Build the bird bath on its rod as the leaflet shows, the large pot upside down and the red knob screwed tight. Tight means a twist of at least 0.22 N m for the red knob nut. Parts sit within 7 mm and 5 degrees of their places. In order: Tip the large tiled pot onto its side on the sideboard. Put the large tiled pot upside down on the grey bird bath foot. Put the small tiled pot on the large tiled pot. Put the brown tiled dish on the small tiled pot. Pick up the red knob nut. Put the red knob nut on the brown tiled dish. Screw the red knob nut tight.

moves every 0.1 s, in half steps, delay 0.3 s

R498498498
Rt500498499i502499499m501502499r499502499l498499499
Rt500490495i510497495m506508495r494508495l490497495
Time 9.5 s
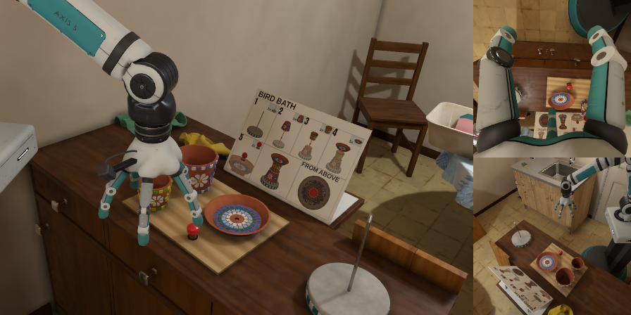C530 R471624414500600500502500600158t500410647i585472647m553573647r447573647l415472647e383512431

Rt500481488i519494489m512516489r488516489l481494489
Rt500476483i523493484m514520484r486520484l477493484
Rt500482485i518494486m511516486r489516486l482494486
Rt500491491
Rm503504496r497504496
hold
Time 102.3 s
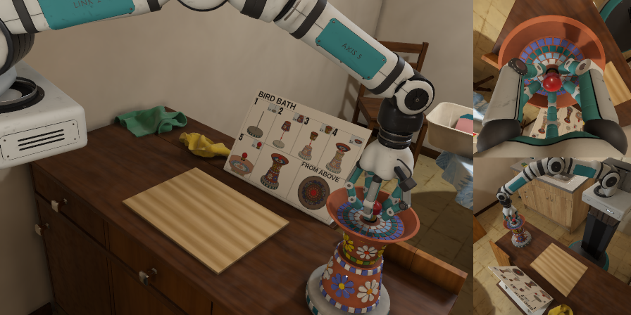C530 R581626431500600500430500571044t500470647i529491647m518524647r482524647l472491646e488521425

hold
hold
R494496500t500501500i499500500m499499500r501499500
Rt500504500i496501500m497496500r503496500l503501500
R496496501502502499500t500505500i495501500r503496500l504502500
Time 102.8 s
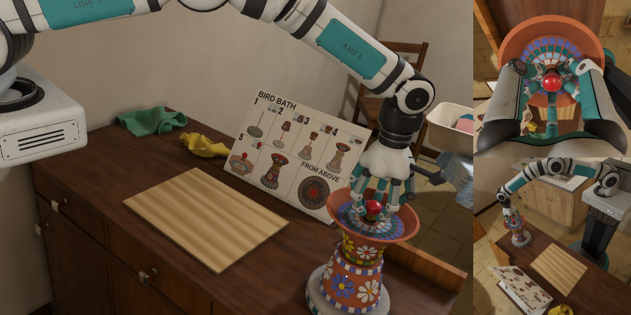C530 R581626431500600500401500516044t500470647i529491647m518524647r482524647l472491646e488521425

Rt500505500i495501500m497496500r503495500l504502500
Rt500505500i495502500m496496500r503495500l504502500
Rt500505500i495502500m497496500r503495500l504501500
Rt500500499i495502500m497495500r502497500l505501500
R496498501500508500500t500499499i499500499m500499499r501500499l505501500
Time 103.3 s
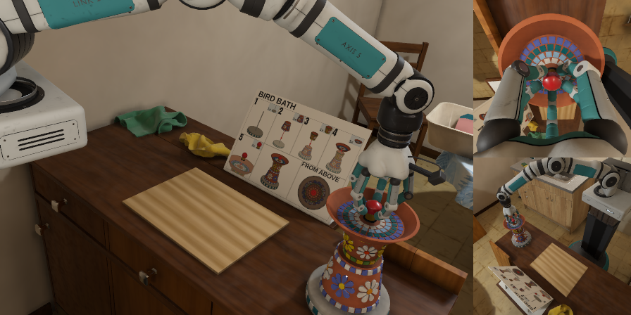C530 R581626431500600500401500517034t500475647i525492647m515520647r485521647l475492646e488521425

R497498500500544500500t500508497i491503495m494491495r507491495l508503496
R497500500500584500500t500520490i476509484m484479484r516478484l523507485
R497498500500602500500t500529483i464513473m476470472r522468472l535510473
R496498498500604500500t500530480i462514469m475468468r523466468l537510470
R496496498500606500500t500529481i463513470l536510471
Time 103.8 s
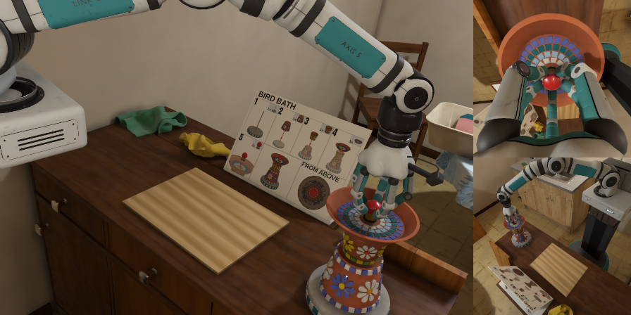C530 R581626431500600500405500531029t500476646i522492647m514518647r487518647l478493647e488521425

R497496500500606500500
R497496500498606501500l536509471
R496496501500606500500i464513471
R494496500499606498500
R496496498500606500500
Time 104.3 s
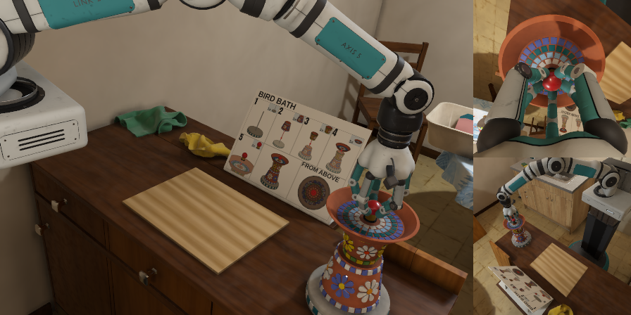C530 R581626431500600500472500596026t500479646i520493646m513517646r488517646l479494646e488521425

R496496498500606500500
R496496498500606500500
R494496500500604500500
R494496500500604500500
R496496501500606500500
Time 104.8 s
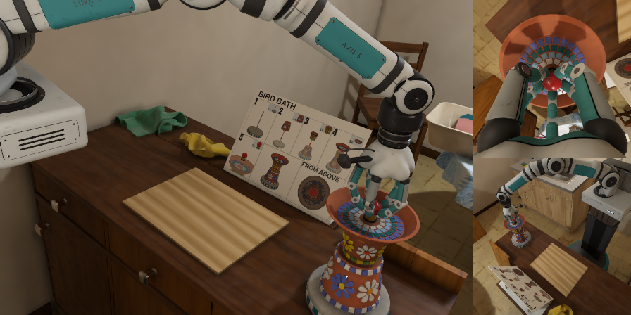C530 R581626431500600500557500582026t500479646i520493646m513517646r488517646l480494646e488520425

R494496500500606500500
R494496500500606500500
R496496498500606500500i464514471m475469469r522466469l536508472
R496496498500606500500
R494496500500606500500
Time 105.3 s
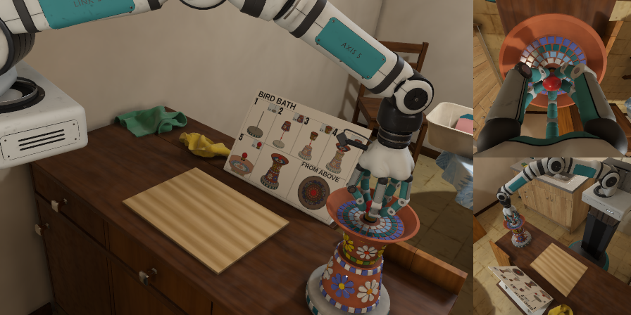C530 R581626431500600500600500497026t500479646i520493646m513517646r488517646l480494646e488520425

R494496500500606500500
R496496501500606500500
R496496501500606500500
R494496500500606500500
R494496500500606500500
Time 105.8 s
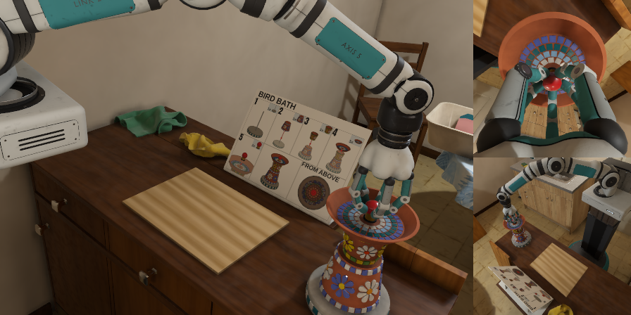C530 R581626431500600500543500410026t500479646i520493646m513517646r488517646l480494646e488521425

R494496500500606500500
R496496501500604500500
R496496501500604500500
R496496501500606500500
R496496501500578500500m475469469r521466469l537508471
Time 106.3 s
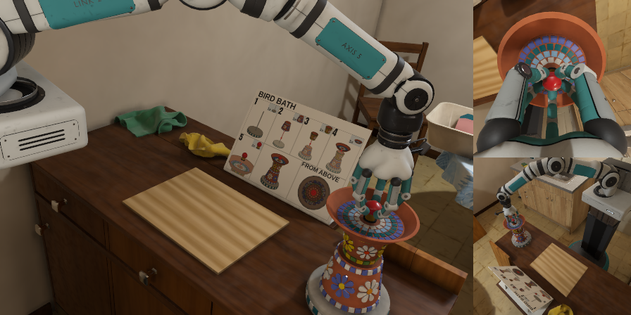C530 R581626431500600500456500410026t500479646i520493646m513517646r488517646l480494646e488521425

R497496500500536500500
hold
hold
Rt500521488i473511482m481477480r517474480l528506482
R496496501499498498500t500506497i491504496m494492496r505492496l509502496
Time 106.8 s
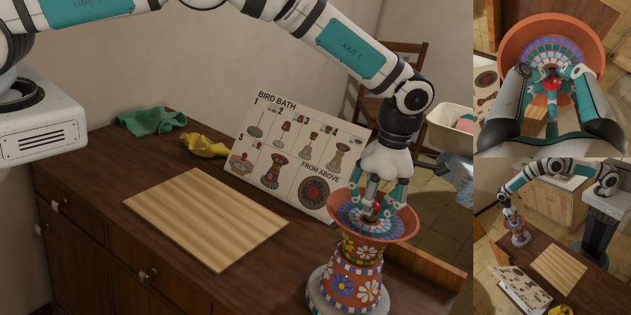C530 R581626431500600500404500473026t500479646i520493646m512517646r488517646l480494646e488521425

Rt500499500i500499500m501500500r500500501l500500501
Rr500501500l500500499
Rt500500499i500500499m500500499r500500499l500500499
R497498500500492500500t500500499i500500499m500500499r500500499l500500499
R497498500500456500500t500498499i502500499m501502499r498502499l498499499
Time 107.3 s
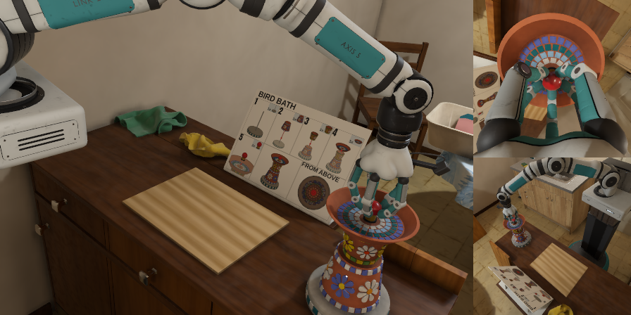C530 R581626431500600500404500473029t500477646i521493647m513518647r487518647l478493647e488520425

R497498500500418500500t500494500i506498500m504506500r495506500l494498500
R497498500500398500500t500493501i507498500m505507500r496507500l493498501
R496498498500394500500t500496501i504498501m503504500r497504500l496499501
R496496498500394500500r500501500
R497496500500394500500
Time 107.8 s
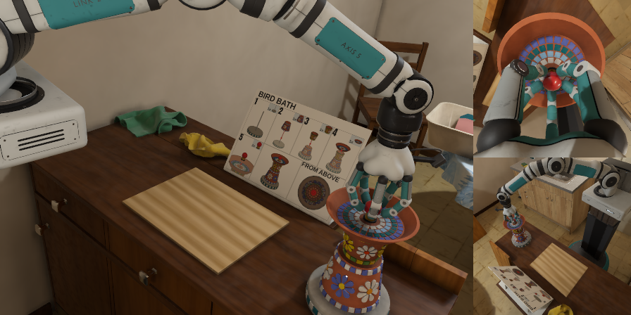C530 R581626431500600500417500444035t500474646i524492646m515521646r485520646l476492646e488521425

R496498501500394500500
R496498501500394500500
R497496500500396500500
R497496500500396500500
R497498500500394500500
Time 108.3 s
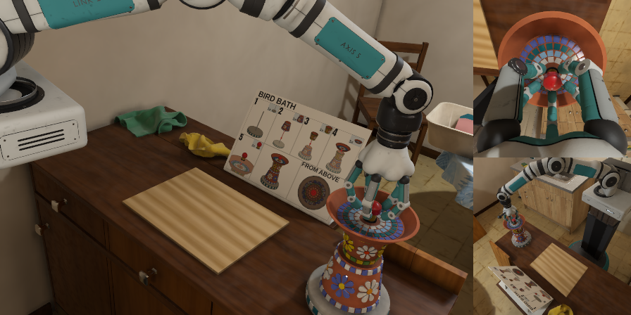C530 R581626431500600500502500400044t500470647i528490647m518525646r482524647l471491647e488520425

R497498500500394500500
R497498500500394500500
R497498500498394501500
R497498500498394501500
R497498500500394500500
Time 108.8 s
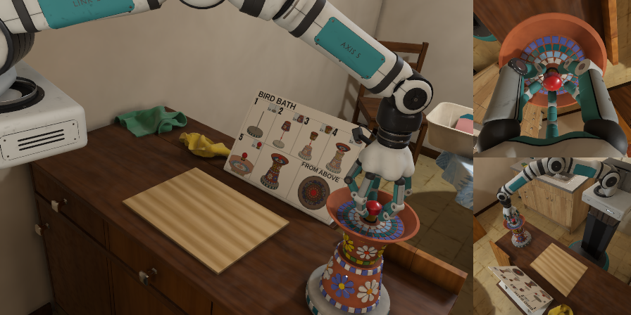C530 R581626431500600500590500456044t500470647i528490647m518525646r483524647l471491647e488520425

R497496500500396500500
R497496500500396500500
R496498501500394500500
R496498501500394500500
R497496500500394500500
